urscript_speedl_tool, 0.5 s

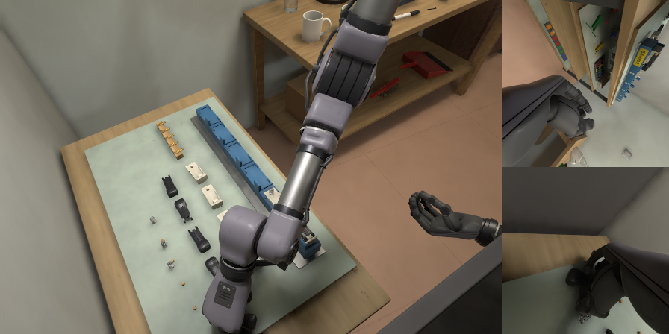R -62 696 153, 0 100 0, -36 0 -93, 11, tips 16 27 108, 22 62 109, 5 44 72, -11 40 64, -27 38 58. L 371 666 412, -60 -40 69, 51 -86 -6, 10, tips 15 -34 124, 22 -59 125, 5 -59 125, -12 -60 122, -31 -61 110. Base. Camera 707, -4 78 62, 100 5 0

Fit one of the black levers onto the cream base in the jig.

speedl(in_tool([-0.001, -0.068, -0.147, 0.00, 0.00, -0.58]), a=5) # right
rq_move(255) # right
set_thumb([0.001, 0.007, -0.002]) # right
set_index([0.000, -0.005, -0.001]) # right
set_middle([0.000, 0.000, -0.009]) # right
set_ring([0.000, 0.001, -0.009]) # right
set_little([0.000, 0.000, -0.003]) # right
speedl(in_tool([0.000, 0.000, 0.000, 0.00, 0.00, 0.00]), a=5) # left
rq_move(230) # left
set_thumb([0.000, 0.000, 0.000]) # left
set_index([0.000, 0.000, 0.000]) # left
set_middle([0.000, 0.000, 0.000]) # left
set_ring([0.000, 0.000, 0.000]) # left
set_little([0.000, 0.000, 0.000]) # left
set_base([0.000, 0.000, 0.000])
